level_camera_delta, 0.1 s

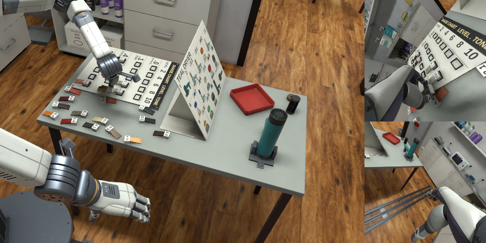R -81 740 398, 0 100 0, 96 0 27, 96, tips 15 -12 123, 21 106 124, 4 106 125, -13 107 122, -28 104 102. L -207 952 1076, -26 97 3, -13 0 -99, 11, tips 15 -28 124, 15 -65 125, 7 -44 64, -9 -41 57, -21 -41 51. Base. Camera 1827, 7 72 69, 100 -9 0

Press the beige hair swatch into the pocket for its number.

R500500500 L547497527500506500489t501487496i502513496m500499499r499499499l500500500
